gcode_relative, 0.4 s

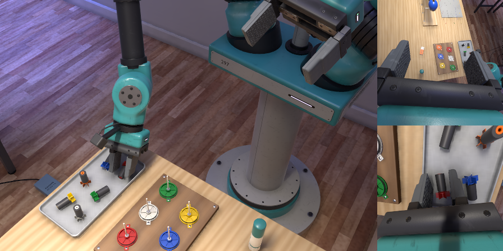R 693 -66 32, 47 17 -87, 35 -94 0, 30. L 617 242 473, 85 -16 -51, -17 -98 3, 94. Camera 1012 425 769, -52 -45 -72, -66 76 0

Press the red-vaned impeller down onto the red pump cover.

T1 G91 G1 X0.6 Y0.2 Z-4.8 A0.2 B-0.3 C0.0 S29.9
T2 G91 G1 X0.0 Y0.1 Z0.0
